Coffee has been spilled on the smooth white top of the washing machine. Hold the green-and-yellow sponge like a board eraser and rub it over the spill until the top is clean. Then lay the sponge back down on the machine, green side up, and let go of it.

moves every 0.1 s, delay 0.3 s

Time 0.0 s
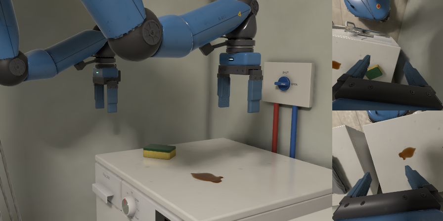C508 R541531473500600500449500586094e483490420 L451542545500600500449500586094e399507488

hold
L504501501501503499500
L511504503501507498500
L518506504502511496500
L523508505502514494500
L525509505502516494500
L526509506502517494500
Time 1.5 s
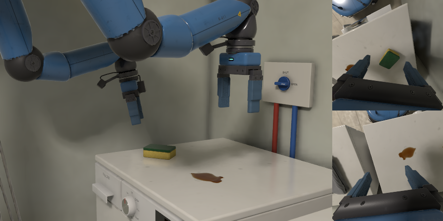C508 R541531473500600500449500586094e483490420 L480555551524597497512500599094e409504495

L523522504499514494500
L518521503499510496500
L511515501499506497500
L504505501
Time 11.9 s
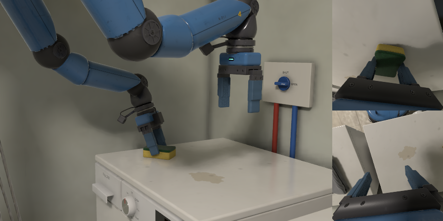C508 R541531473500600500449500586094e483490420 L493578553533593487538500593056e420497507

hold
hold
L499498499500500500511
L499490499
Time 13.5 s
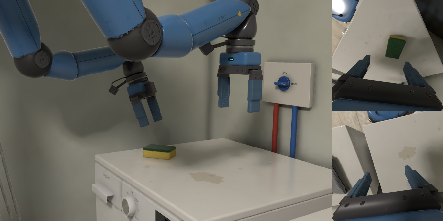C508 R540531473500600500449500586094e483490420 L487553548533594487538499593093e412502499

hold
hold
hold
hold
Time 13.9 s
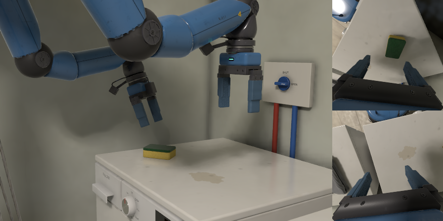C508 R541531473500600500449500586094e483490420 L487553548533594487538500593093e412502499

hold
hold
hold
hold
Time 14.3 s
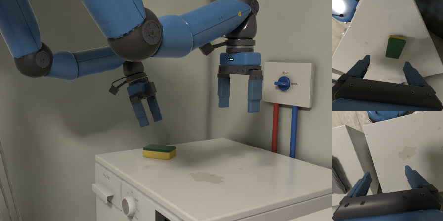C508 R541531473500600500449500586094e483490420 L487553548533594487538500593093e412502499

hold
hold
hold
hold
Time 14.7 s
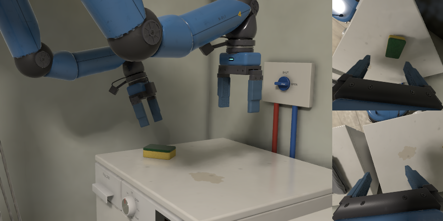C508 R541531473500600500449500586094e483490420 L487553548533594487538500593093e412502499

hold
hold
hold
hold
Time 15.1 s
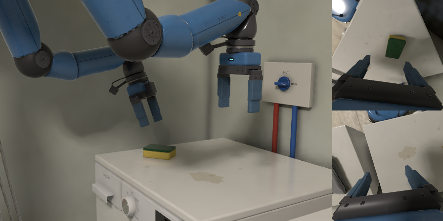C508 R541531473500600500449500586094e483490420 L487553548533594487538500593093e412502499

done
